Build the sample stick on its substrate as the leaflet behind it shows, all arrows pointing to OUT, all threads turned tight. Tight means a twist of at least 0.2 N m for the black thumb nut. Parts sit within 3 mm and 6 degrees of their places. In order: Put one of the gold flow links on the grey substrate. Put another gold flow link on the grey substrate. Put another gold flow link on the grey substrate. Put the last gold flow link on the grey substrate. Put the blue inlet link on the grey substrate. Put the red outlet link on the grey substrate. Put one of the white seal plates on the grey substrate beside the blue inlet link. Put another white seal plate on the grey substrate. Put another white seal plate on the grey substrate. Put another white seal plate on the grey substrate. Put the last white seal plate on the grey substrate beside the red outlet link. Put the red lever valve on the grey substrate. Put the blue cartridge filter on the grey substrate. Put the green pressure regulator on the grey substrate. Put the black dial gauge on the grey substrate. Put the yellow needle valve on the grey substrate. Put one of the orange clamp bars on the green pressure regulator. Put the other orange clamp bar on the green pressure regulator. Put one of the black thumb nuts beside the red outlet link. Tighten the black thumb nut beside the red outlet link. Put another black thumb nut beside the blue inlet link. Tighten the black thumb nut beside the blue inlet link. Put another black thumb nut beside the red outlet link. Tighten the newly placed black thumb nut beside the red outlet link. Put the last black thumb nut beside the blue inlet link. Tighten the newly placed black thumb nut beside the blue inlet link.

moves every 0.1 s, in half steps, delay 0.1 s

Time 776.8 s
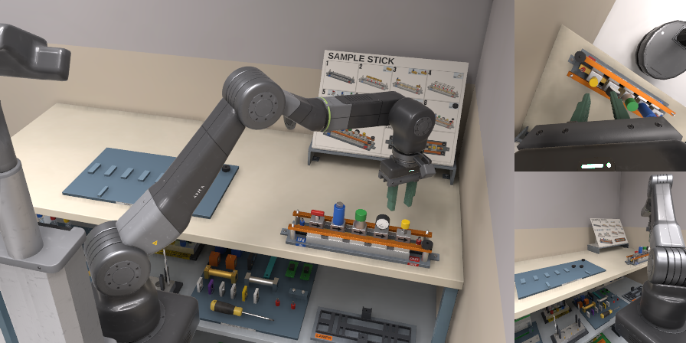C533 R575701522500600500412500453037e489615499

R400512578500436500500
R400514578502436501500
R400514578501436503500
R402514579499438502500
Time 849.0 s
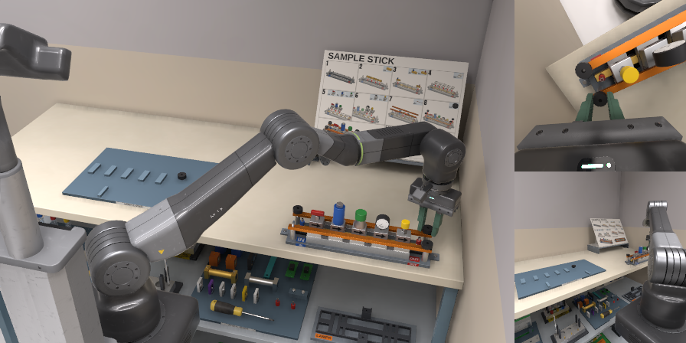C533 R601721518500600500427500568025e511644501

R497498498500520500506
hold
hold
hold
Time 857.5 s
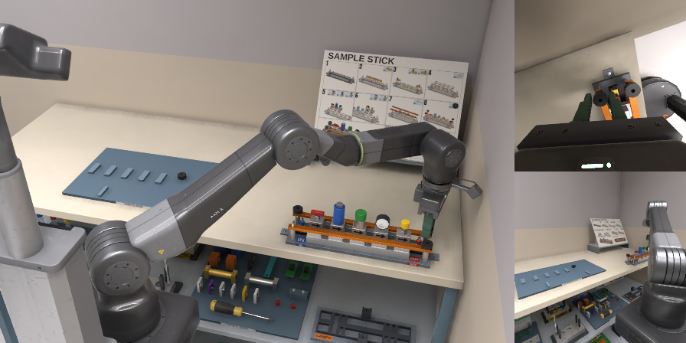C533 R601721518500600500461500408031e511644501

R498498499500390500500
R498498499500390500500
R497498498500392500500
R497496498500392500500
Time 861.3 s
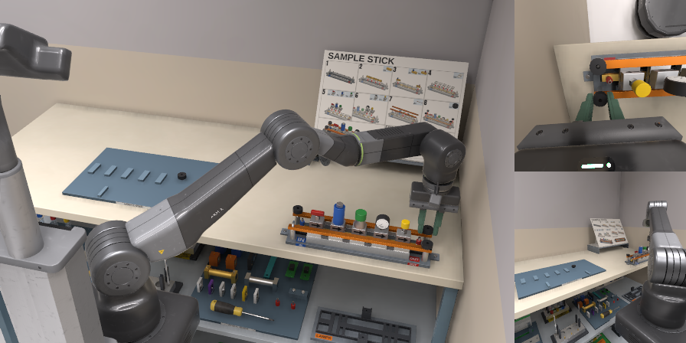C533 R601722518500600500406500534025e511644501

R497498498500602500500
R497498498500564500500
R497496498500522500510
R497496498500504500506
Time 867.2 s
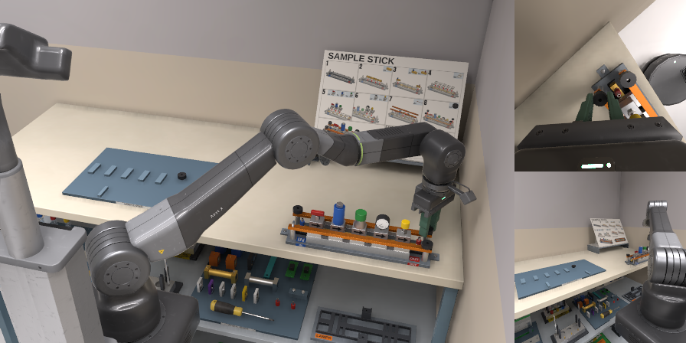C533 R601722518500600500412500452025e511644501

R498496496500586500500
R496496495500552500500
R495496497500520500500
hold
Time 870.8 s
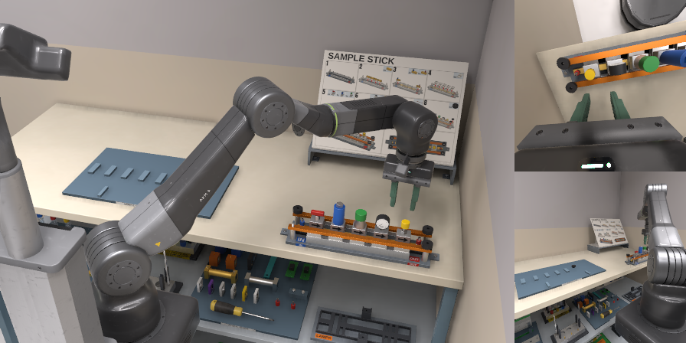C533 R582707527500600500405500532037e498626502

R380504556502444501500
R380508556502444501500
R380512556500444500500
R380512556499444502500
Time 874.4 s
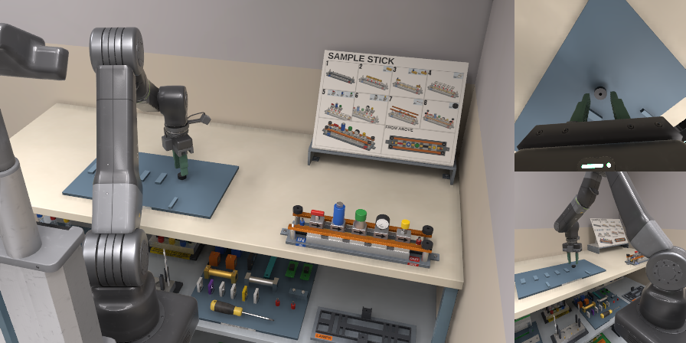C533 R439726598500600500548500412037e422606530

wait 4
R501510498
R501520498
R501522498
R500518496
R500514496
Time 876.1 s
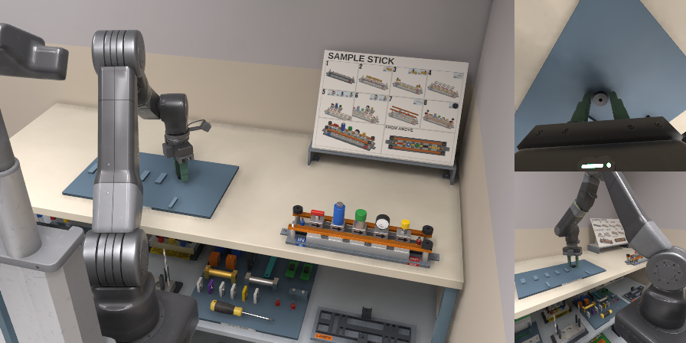C533 R439731599500600500548500412024e422609533

hold
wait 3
R502480497500498500500
R506460494500494500500
R521444477500478500500
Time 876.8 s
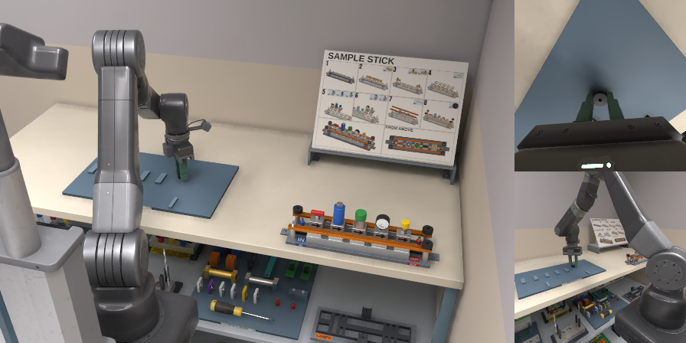C533 R439729598500600500549500413024e422607531

R540438461500456500500
R561446445500434500500
R572462434500420500500
R578476428498414499500
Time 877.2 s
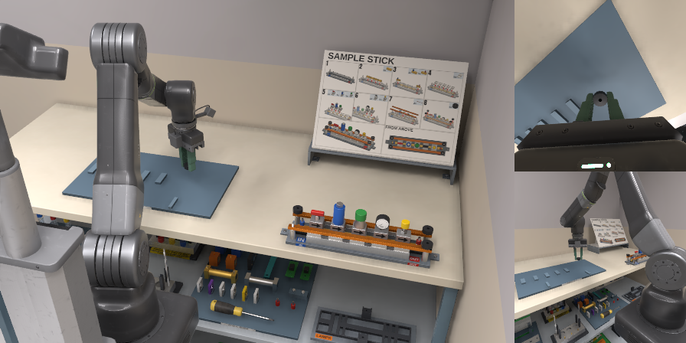C533 R449717589500600501579501438024e428599519

R581484427498412499500
R581490427498410499500
R579494426501408498500
R579498426501408498500
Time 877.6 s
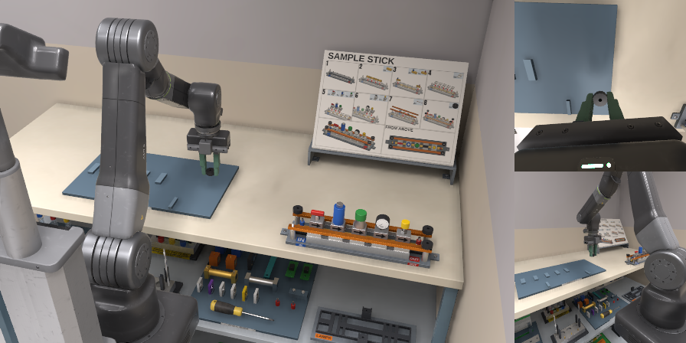C533 R465714575499600500600501493024e433596512

R581498427498410499500
R582498425498410499500
R580500424501408498500
R579500426501408498500
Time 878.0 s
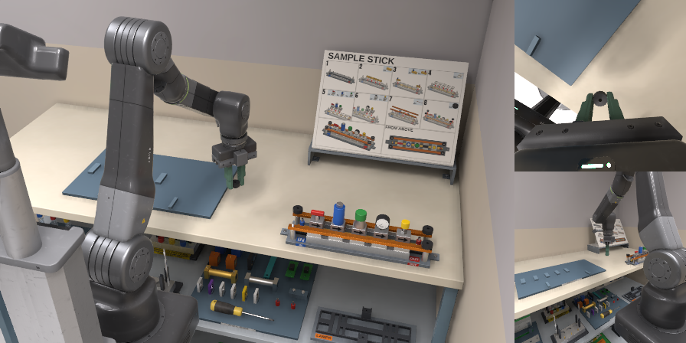C533 R483714559499600500581501558024e440594504

R581500427499410497500
R581500427499410497500
R578502428498408499500
R577504430498410499500
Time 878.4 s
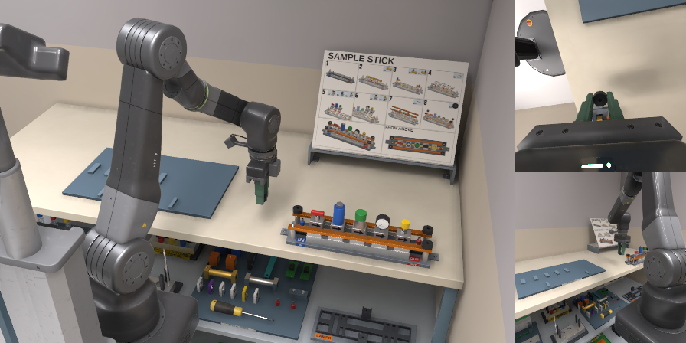C533 R503714540500600501517500599024e449594498

R572506434501418498500
R553508450501438498500
R534508467498458499500
R516504484498478499500
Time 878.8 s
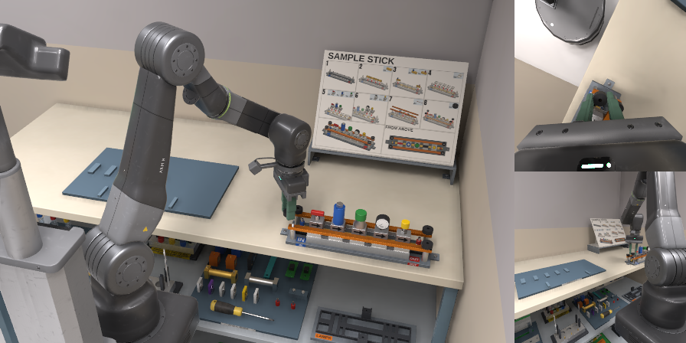C533 R517716528500600501464499593024e456595496

hold
hold
hold
hold
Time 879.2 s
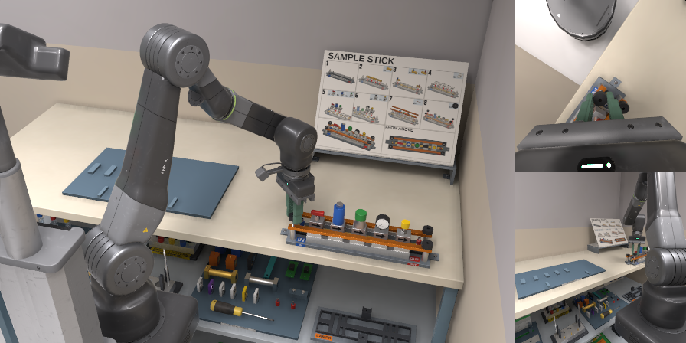C533 R518716527500600500458500591024e457596496

R497500501
R495500501
hold
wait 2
R498506499
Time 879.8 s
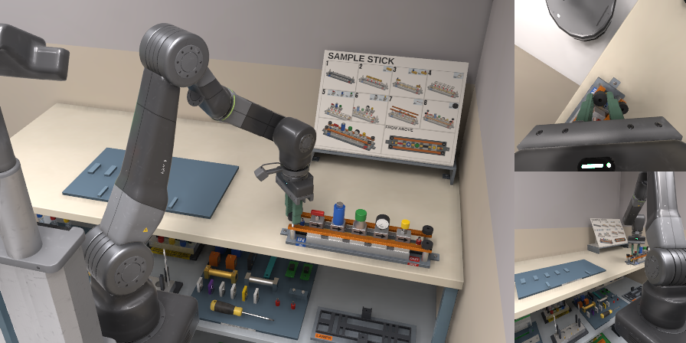C533 R518717527500600500458500591024e457596496

R498512499
R498516499
R497514498
R497510498
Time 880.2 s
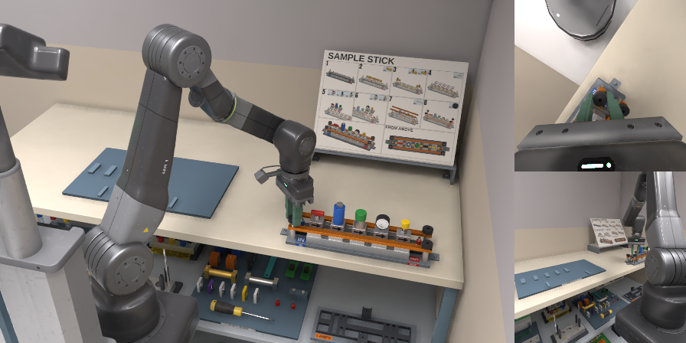C533 R518719527500600500458500591024e458596497

R498506499
hold
hold
R498502499500546500500
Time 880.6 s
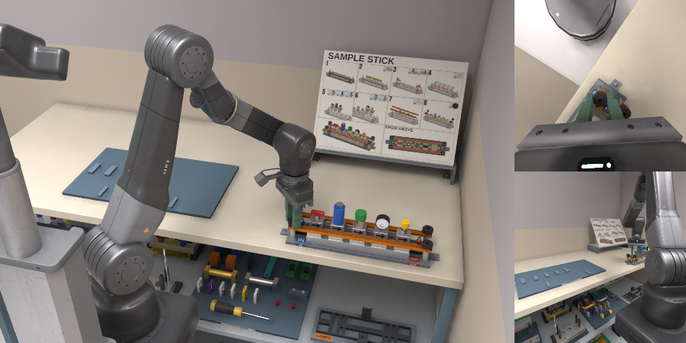C533 R518720527500600500458500591024e459597497

R498502499500592500500
R498502499500608500500
R498502499500610500500
R498502499500612500500
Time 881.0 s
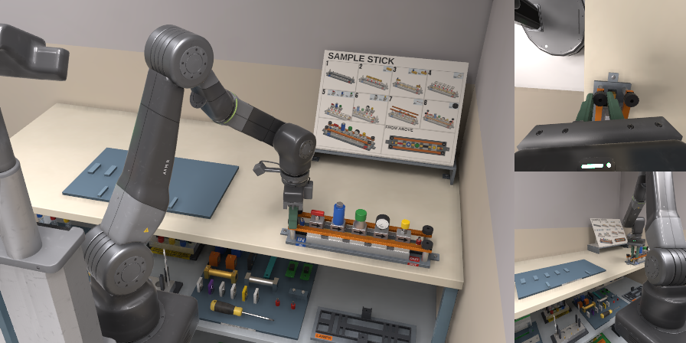C533 R518720527500600500532500595024e459597497

R498502499500612500500
R498502499500610500500
R498502499500610500500
R498502499500610500500
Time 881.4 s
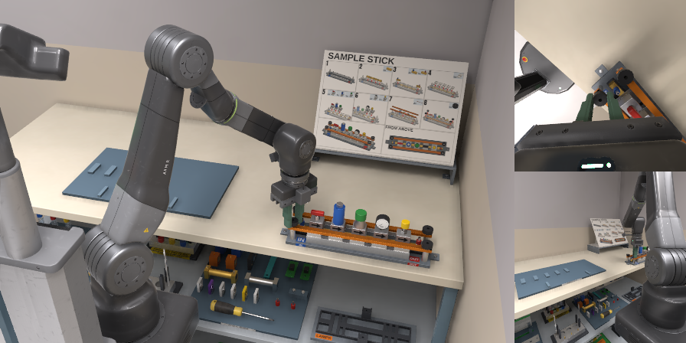C533 R518720527500600500587500549024e459597497

R498502499500610500500
R498502499500612500500
R498502499500612500500
R498502499500610500500
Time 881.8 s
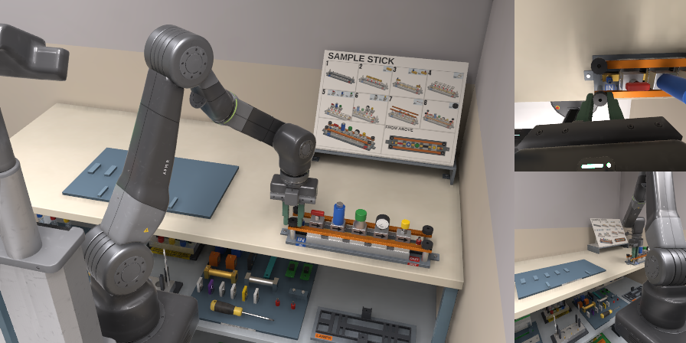C533 R518721527500600500591500458024e459597497

R498502499500610500500
R498502499500610500500
R498502499500610500500
R498502499500612500500
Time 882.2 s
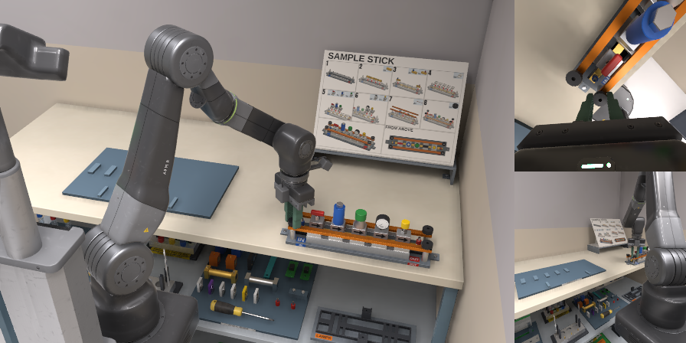C533 R518721527500600500531500405024e459597498

R498502499500612500500
R498502499500610500500
R498502499500610500500
R498502499500610500500
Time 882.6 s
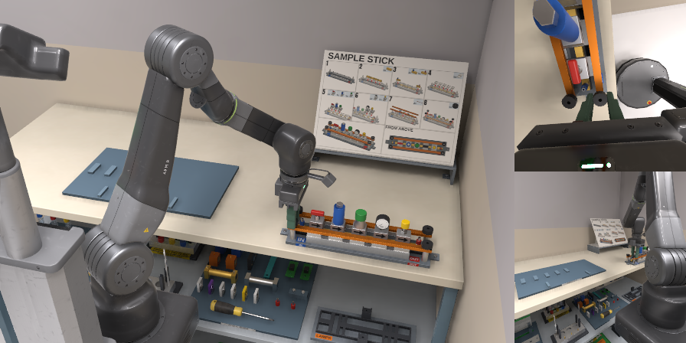C533 R518721527500600500459500409024e459597498

R498502499500610500500
R498502499500612500500
R498502499500612500500
R498502499500610500500
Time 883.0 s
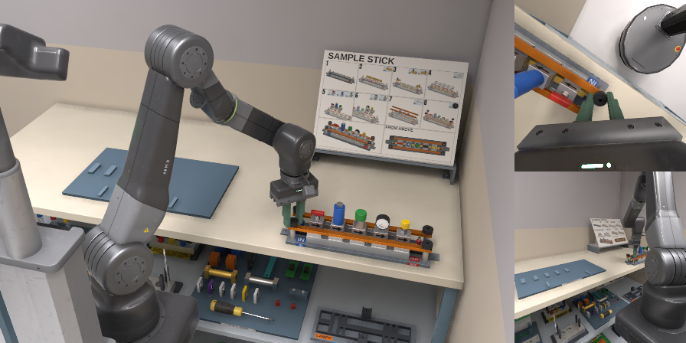C533 R518721527500600500402500480024e459597498

R498502499500608500500
R498502499500600500500
R498502499500586500500
R498502499500550500500
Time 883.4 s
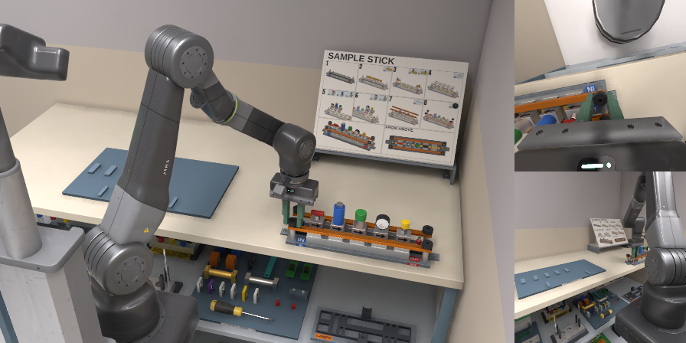C533 R518721527500600500411500545024e459597498

R498502499500518500500
hold
hold
R498502499500500500510
R498502499500500500507
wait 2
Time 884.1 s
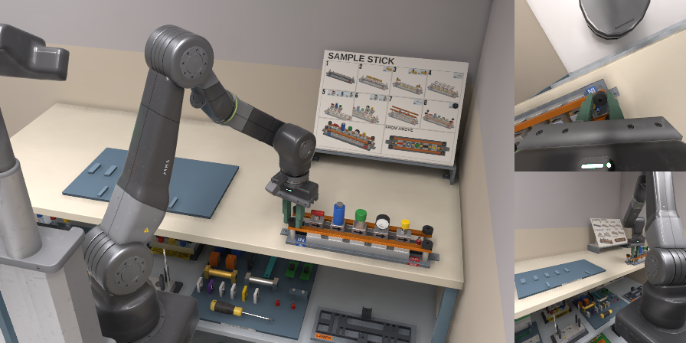C533 R518721527500600500418500557024e459597498

hold
hold
R497498498500492500500
R498498499500454500500
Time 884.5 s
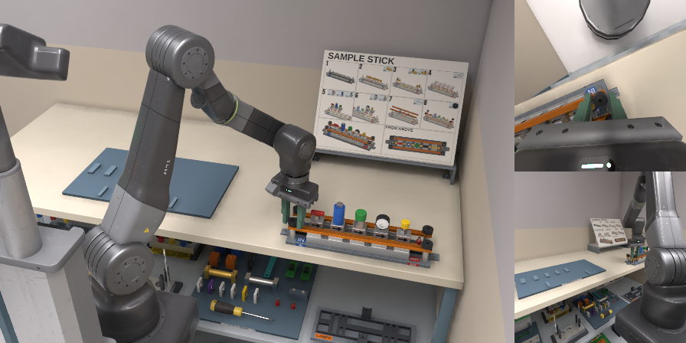C533 R518721527500600500418500557031e459597498

R497498501501412498500
R497498501501394498500
R498498499500392500500
R498498499500392500500
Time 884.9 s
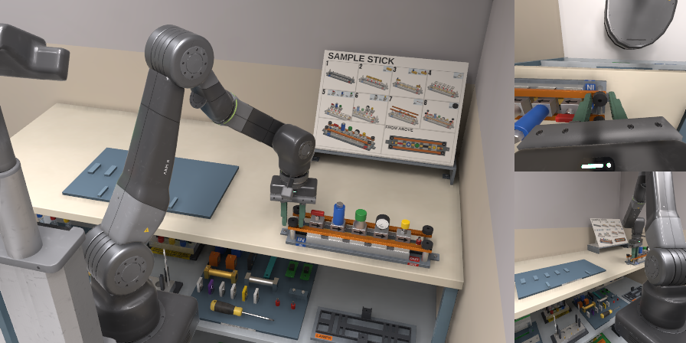C533 R518721527500600500400500495031e459597498

R498498499500390500500
R498498499500390500500
R498500499500392500500
R498500499500392500500
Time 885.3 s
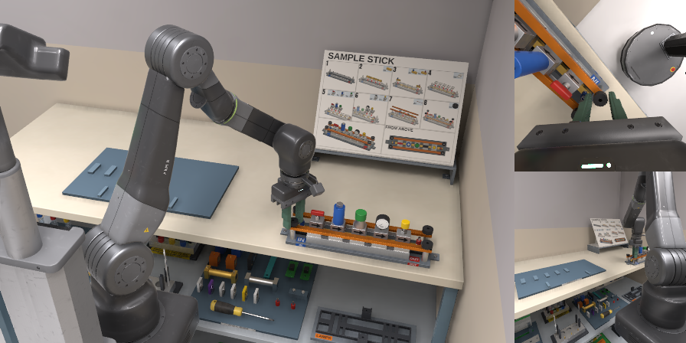C533 R518721527500600500437500423031e459597498

R497498498500390500500
R498498499500390500500
R498498499500392500500
R498498499500392500500
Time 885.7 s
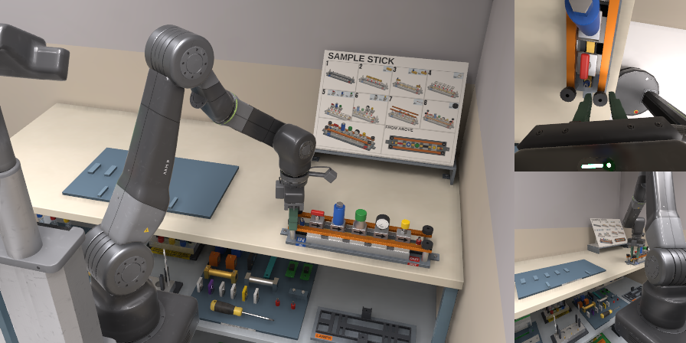C533 R518721527500600500515500401031e459597498

R498498499500390500500
R498498499500390500500
R498500499501392498500
R498500499501392498500
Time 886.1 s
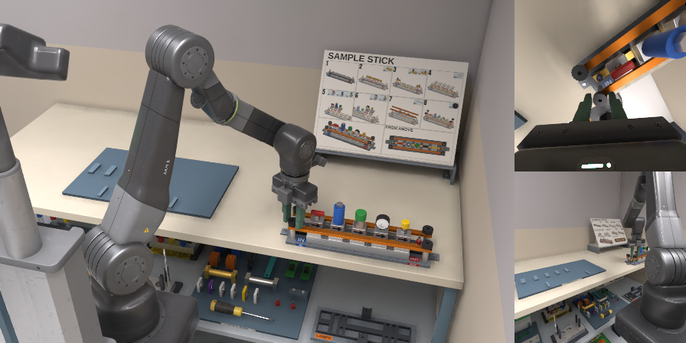C533 R518721527500600500583500445031e459597498

R497498498500390500500
R497498501500390500500
R497498501500390500500
R498498499501392498500
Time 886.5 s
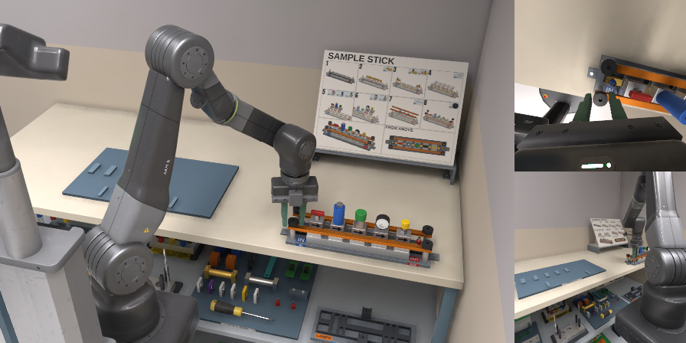C533 R518721527500600500597500525031e459597498

R498498499501392498500
R497498498498390499500
R498500499498390499500
R498500499500392500500
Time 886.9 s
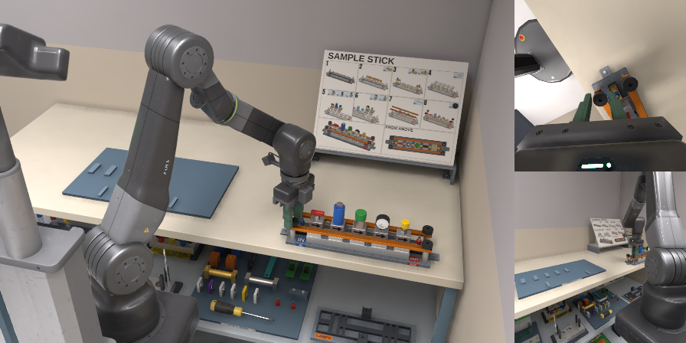C533 R518721527500600500555500583031e459597498

R498498499502394501500
R498498499500400500500
R498498499501416498500
R497498501500450500500
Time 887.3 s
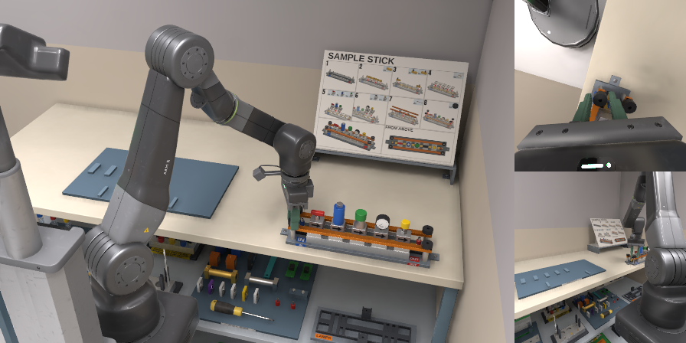C533 R518721527500600500479500598031e459597498

R498498499500484500500
hold
R497498498500500500482
R497498498500500500500
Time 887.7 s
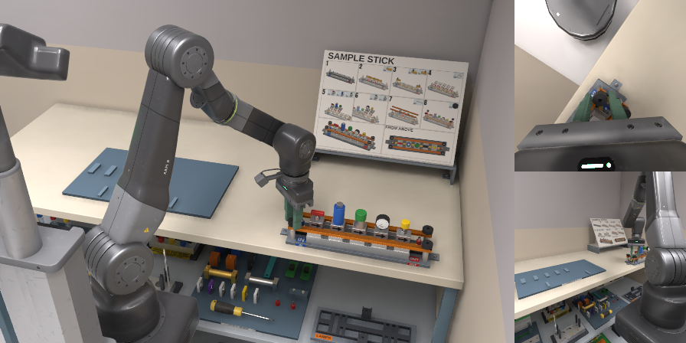C533 R518721527500600500458500591031e459597498

hold
hold
hold
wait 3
R498500499500546500500
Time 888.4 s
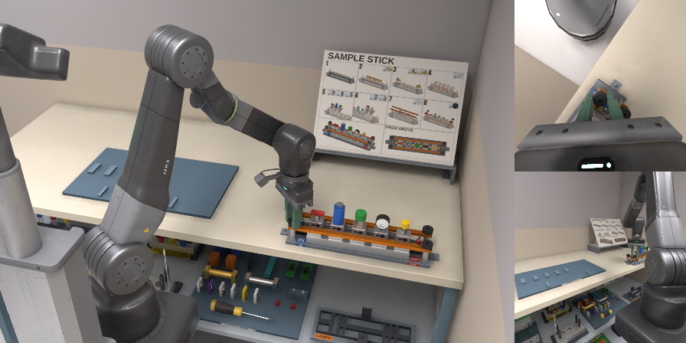C533 R518721527500600500458500591024e459597498

R498500499500594500500
R498500499500608500500
R498500499500608500500
R498500499500610500500
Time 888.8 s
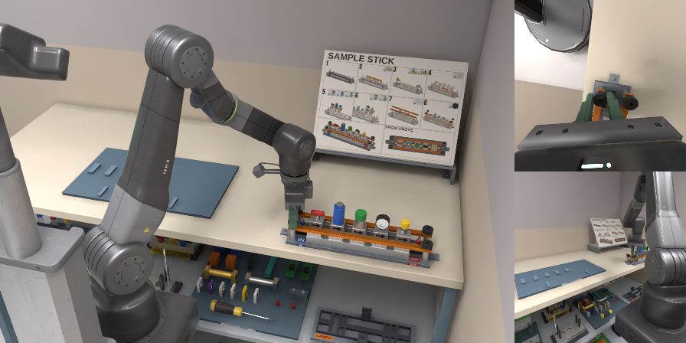C533 R518721527500600500522500598024e459597498

R498500499500610500500
R498500499500608500500
R498500499500608500500
R498500499500610500500
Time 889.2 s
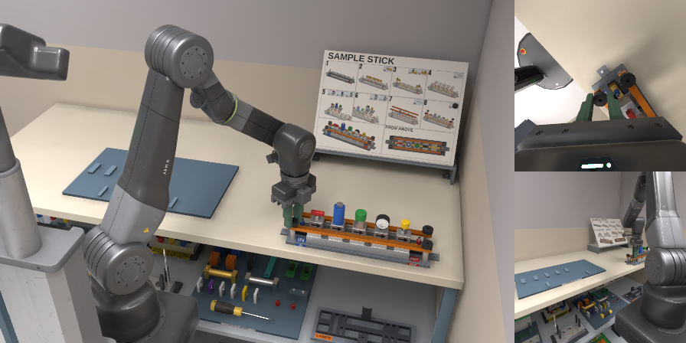C533 R518721527500600500582500558024e459597498

R498500499500610500500
R498500499500610500500
R498500499500610500500
R497500498500608500500
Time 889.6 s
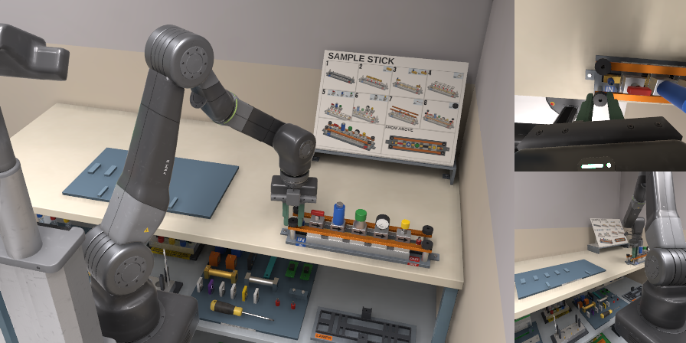C533 R518721527500600500595500468024e459597498

R497500498500608500500
R497500498500610500500
R497500498500610500500
R497500498500610500500
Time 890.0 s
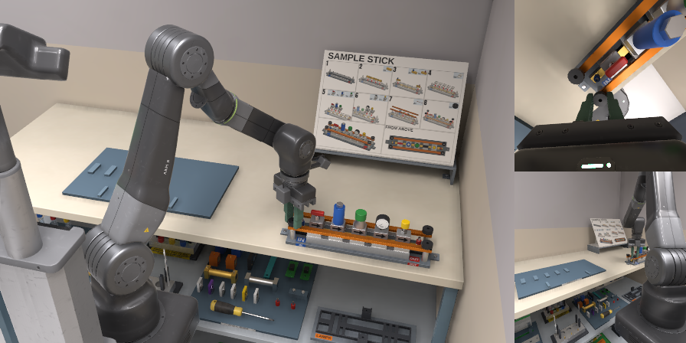C533 R518721527500600500549500413024e459597498

R497500498500610500500
R496500500500608500500
R496500500500608500500
R496500500500610500500
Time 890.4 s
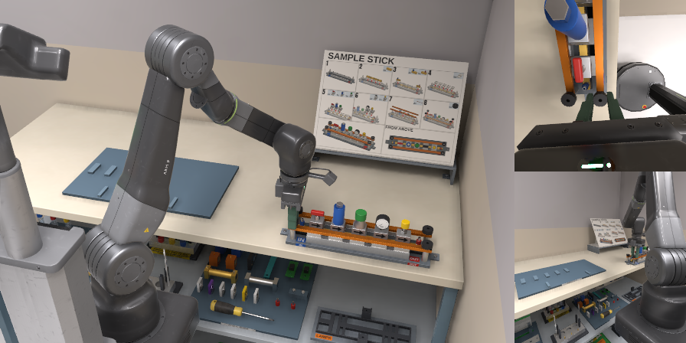C533 R518721527500600500468500405024e459597498

R497500501500610500500
R497500501500610500500
R497500501500610500500
R497500501500608500500
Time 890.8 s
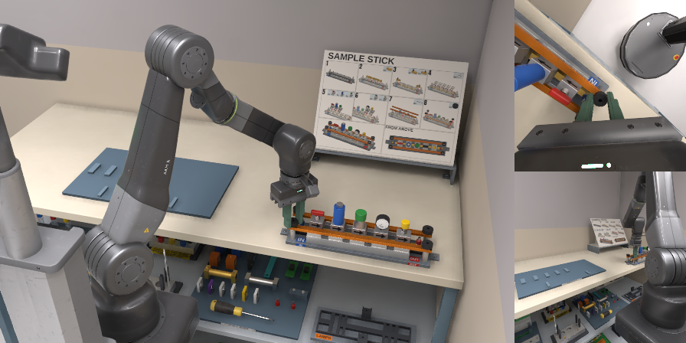C533 R518721527500600500405500470024e459597498

R497500501500606500500
R497500501500600500500
R497500501500584500510
R497500501500550500507
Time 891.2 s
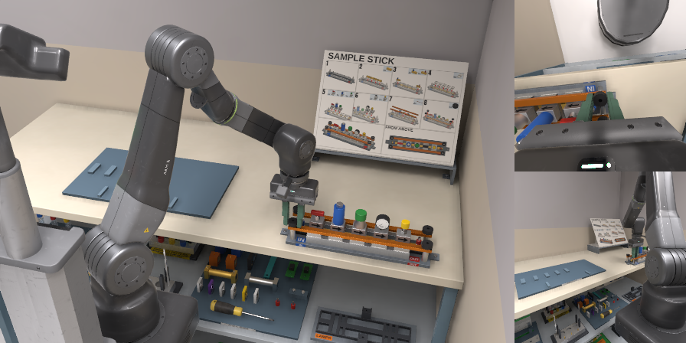C533 R518721527500600500411500545024e459597498

hold
hold
hold
hold
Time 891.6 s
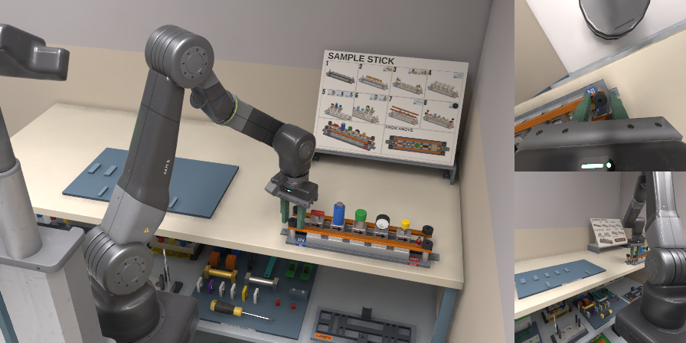C533 R518721527500600500418500558034e459597498

hold
hold
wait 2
R498498499501454498500
R498498499501408498500
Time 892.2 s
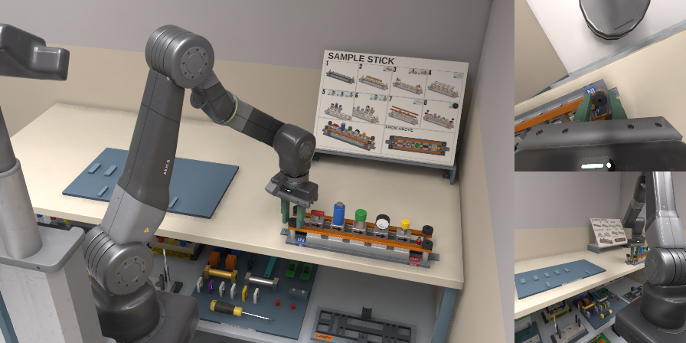C533 R518721527500600500415500553031e459597498

R498498499500392500500
R498498499500392500500
R498500499500392500500
R498500499500390500500
